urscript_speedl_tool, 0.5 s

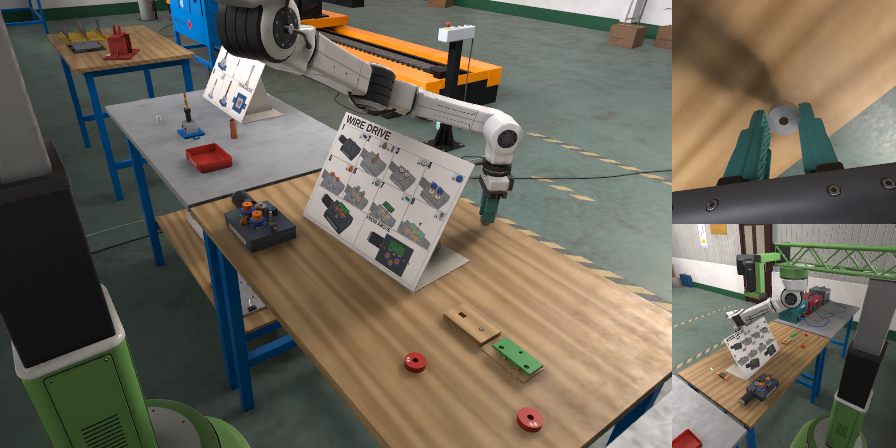R 394 654 1113, -1 100 1, 4 -1 100, 29. Base. Camera 695, 0 52 85, 100 0 0

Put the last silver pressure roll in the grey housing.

speedl(in_tool([0.079, 0.146, -0.112, -0.01, -0.01, -0.11]), a=5)
rq_move(255)
set_base([0.000, 0.000, 0.000])
